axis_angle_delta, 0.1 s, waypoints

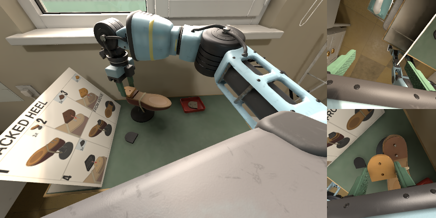R 542 -20 1112, 0 0 -100, 75 -66 0, 55. L 334 370 1243, 0 0 -100, 0 -100 0, 110. Base. Head -21 48. Camera 123 -29 1413, 63 -24 -74, -36 -93 0

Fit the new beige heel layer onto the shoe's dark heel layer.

right position: 0.6 -0.4 -0.9; rotation: -0.69 -0.59 -0.42 0.3; gripper: 4.3
left position: -0.1 0.0 0.0
base: 0.0 0.1 0.0
head: 1.0 -0.2
